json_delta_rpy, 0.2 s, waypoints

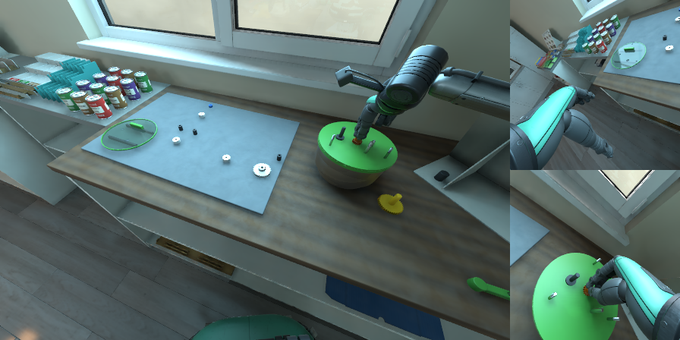R 553 -325 145, 3 -4 -100, 85 -52 5, 0, tips 15 42 124, 24 49 125, 6 47 124, -10 43 56, -22 42 51. L 388 429 212, 0 0 -100, -86 -51 0, 96, tips 15 12 123, 21 -106 124, 4 -106 125, -13 -107 122, -28 -104 102. Base. Head -4 37. Camera 172 -6 446, 66 -6 -75, -7 -100 2

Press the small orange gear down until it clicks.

{"right": {"position": {"x": 0.0, "y": -0.1, "z": 11.1}, "rotation": {"roll": -0.1, "pitch": 0.0, "yaw": 0.4}, "thumb": {"thumb_x": 1.3, "thumb_y": 11.4, "thumb_z": -4.2}, "index": {"index_x": -2.2, "index_y": -5.2, "index_z": -2.3}, "middle": {"middle_x": -0.1, "middle_y": -3.9, "middle_z": -1.9}, "ring": {"ring_x": -0.5, "ring_y": -0.5, "ring_z": 0.4}, "little": {"little_x": 0.9, "little_y": -0.6, "little_z": 1.7}}, "left": {"position": {"x": 0.2, "y": -0.6, "z": 0.1}, "rotation": {"roll": 0.1, "pitch": 0.1, "yaw": -0.1}}, "base": {"forward": 0.5, "left": 0.3, "turn_left": 0.0}, "head": {"pan": -0.1, "tilt": 0.0}}
